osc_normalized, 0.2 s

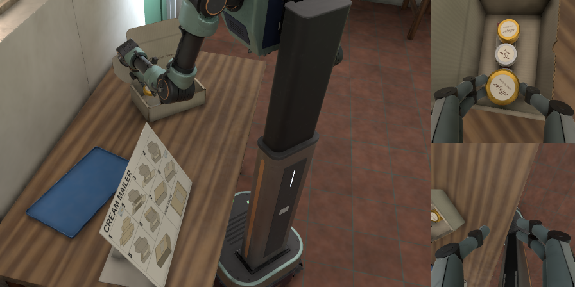R 346 -218 993, 6 12 -99, -45 -88 -13, 44, tips 0 -31 146, 12 30 146, -12 30 146. L 469 231 886, 13 -36 -92, -99 -3 -12, 49, tips 0 33 145, 12 -33 146, -12 -32 147. Base. Camera -810 825 1944, 58 -43 -70, -56 -83 5

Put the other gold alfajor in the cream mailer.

[-0.001, -0.002, 0.000, 0.000, 0.000, 0.000, 0.29, 0.000, 0.000, 0.000, 0.000, 0.000, 0.000, 0.000, 0.000, 0.000, 0.018, -0.034, -0.202, 0.002, 0.130, -0.033, 0.46, 0.000, 0.000, 0.000, 0.000, 0.000, 0.000, 0.000, 0.000, 0.000, 0.000, 0.000, 0.000]
